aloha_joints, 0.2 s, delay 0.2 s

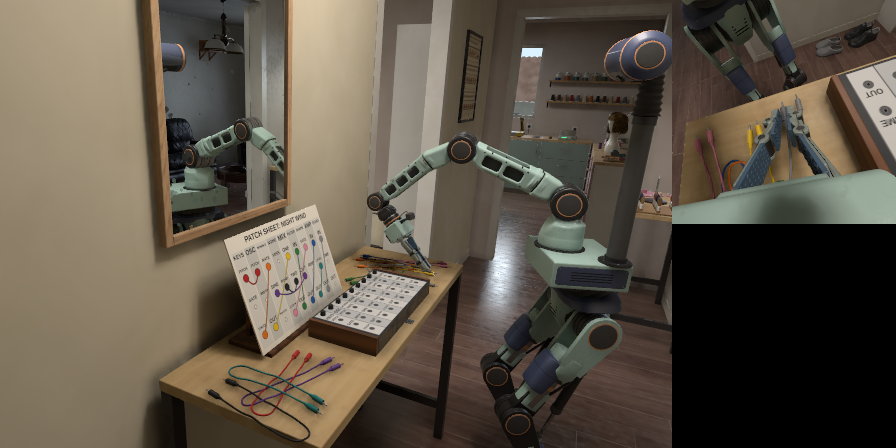R joints 12 61 -7 73 11 90 3, 440 -89 861, -62 29 -73, 43 90 -1, 11. Torso joints 360. Base. Camera 622 1502 1450, 8 -96 -28, -99 -9 3
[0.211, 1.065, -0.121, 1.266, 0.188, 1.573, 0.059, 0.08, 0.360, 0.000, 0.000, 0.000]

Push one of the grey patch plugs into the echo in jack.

[0.187, 0.971, -0.139, 1.167, 0.182, 1.499, 0.098, 0.00, 0.360, 0.000, 0.000, 0.000]
